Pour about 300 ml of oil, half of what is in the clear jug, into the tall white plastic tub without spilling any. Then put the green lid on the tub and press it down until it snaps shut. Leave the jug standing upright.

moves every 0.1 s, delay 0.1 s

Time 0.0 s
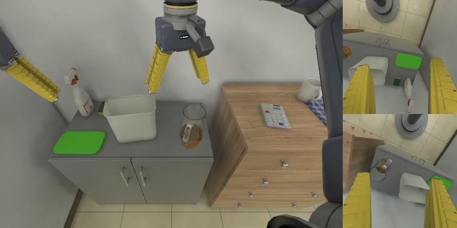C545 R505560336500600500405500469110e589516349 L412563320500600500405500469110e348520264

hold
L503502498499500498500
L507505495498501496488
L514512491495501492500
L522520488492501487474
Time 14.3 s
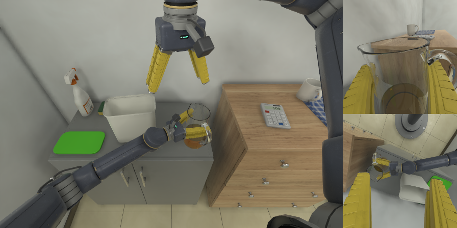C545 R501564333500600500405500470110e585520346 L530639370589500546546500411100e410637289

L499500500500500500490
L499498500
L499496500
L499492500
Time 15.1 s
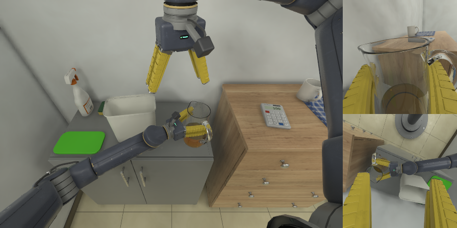C545 R505560336500600500405500469110e589516349 L534630372589500546546500411100e411626295

L499483500
L500488500
L501492500
hold
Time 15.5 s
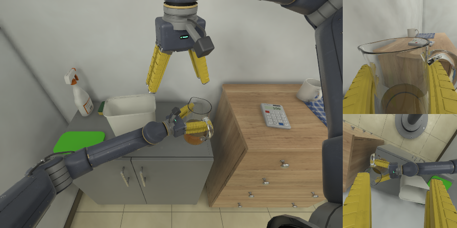C545 R505560336500600500405500469110e589516349 L533626372589500546546500411099e408620300

L500497500
hold
hold
L499494500499500500500
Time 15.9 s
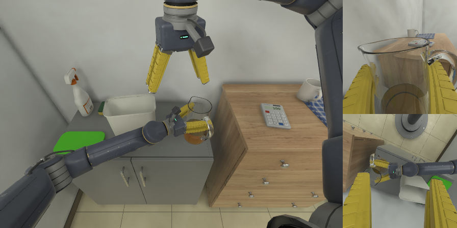C545 R501564333500600500405500470110e585520345 L530629369589500546546500411099e404624298

L498488500498499499500
L496480500497498498500
L494473500497497497500
L491464500496496497500
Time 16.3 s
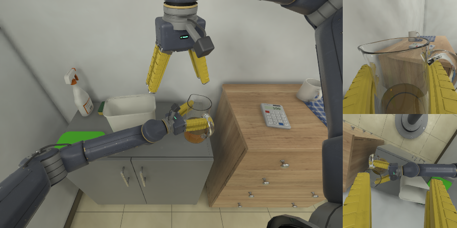C545 R501564333500600500405500470110e585520345 L529623369588499548548496412099e400615303

L489459500494495496500
L485457499493494495500
L480461497492493494500
L474466497491492492500
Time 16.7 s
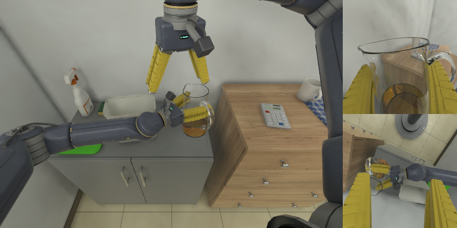C545 R501564333500600500405500470110e585520345 L522607369583498556555484418099e392596309

L470474496490491491500
L464483495490490491500
L460489494489490490500
L457494494488489489500
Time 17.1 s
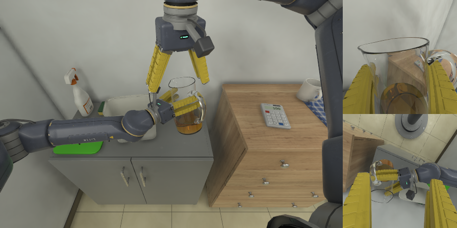C545 R501564333500600500405500470110e585520345 L508600366574498567563466430099e381593304

L456497494488489489500
L456498494488489489500
L458498495488490489500
L463499496488491489500
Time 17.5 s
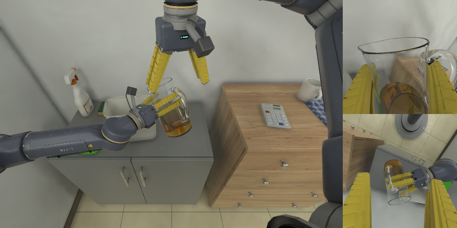C545 R505560336500600500405500469110e589516349 L494596366563501578566447447099e374593295

L468498497489492488500
L475498499489494488500
L481498501490496488500
L487498503490497488500
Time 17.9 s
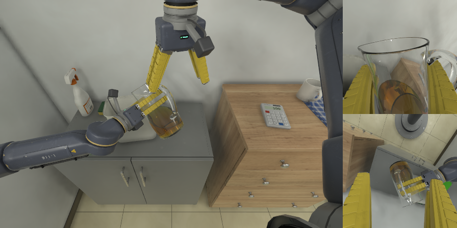C545 R505560336500600500405500469110e589516349 L483596366556504583561431462100e368596288

L491498503490498488500
L493497504491499489500
L495498504492500489500
L496498503493500490500
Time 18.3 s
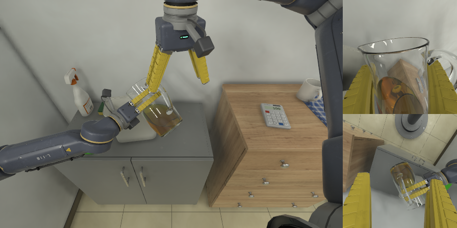C545 R505560336500600500405500469110e589516349 L479596367556505583550418471100e367598286

L497498501494500491500
L497497501495500493500
L498498501496500495500
hold
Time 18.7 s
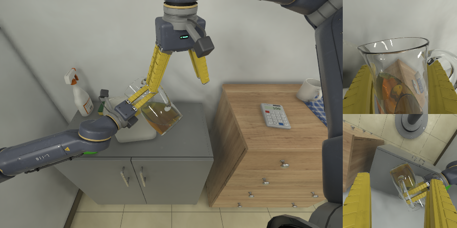C545 R505560336500600500405500469110e589516349 L478596368556505583545414475100e367599284

hold
L500497499498500497500
hold
hold
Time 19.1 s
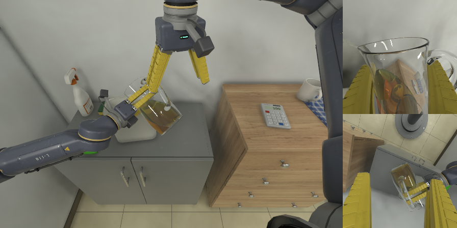C545 R505560336500600500405500469110e589516349 L478596368556505583544414475100e367600284

L500498500
hold
hold
hold
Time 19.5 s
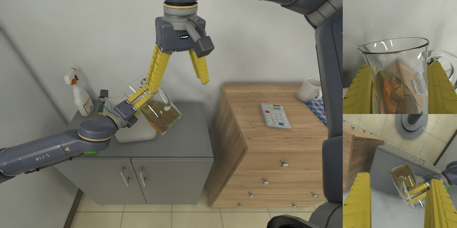C545 R505560336500600500405500469110e589516349 L478596368556505583544414475100e367600284

hold
L500497500497500497500
L500497500496500495500
L500496501496500494500
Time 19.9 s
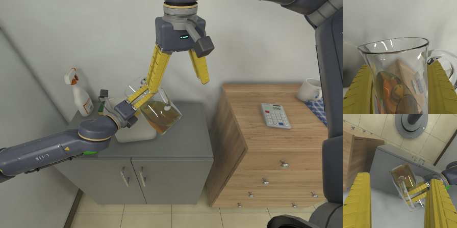C545 R505560336500600500405500469110e589516349 L478596368556505583542412477100e367600284

L499497501495500493500
L499496501494500491500
L499496501494500491500
L499496501495500492500
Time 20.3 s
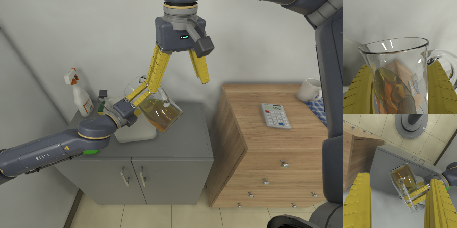C545 R505560336500600500405500469110e589516349 L478595369556504583535408481100e367602283

L499496501495500493500
L499497501495500493500
L499497501496500494500
L499497500496500495500
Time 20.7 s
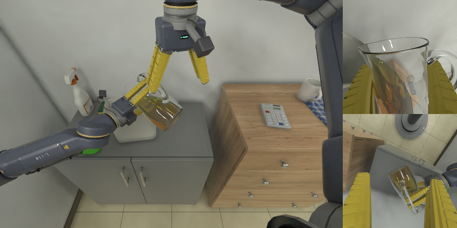C545 R505560336500600500405500469110e589516349 L478594369557504582529406485100e367603282

L499497500496500495500
L498497500495500494500
L498497501495500494500e498498500
L499497501496500495500e499497500
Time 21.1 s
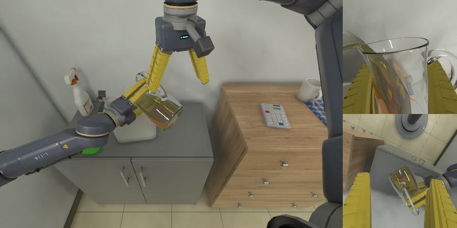C545 R505560336500600500405500469110e589516349 L477594369557504582524404488100e367603282

L499497501496500495500e499499500
L499497500496500495500e500501499
L498497500496500494500e499500499
L499497501496500494500e499500499
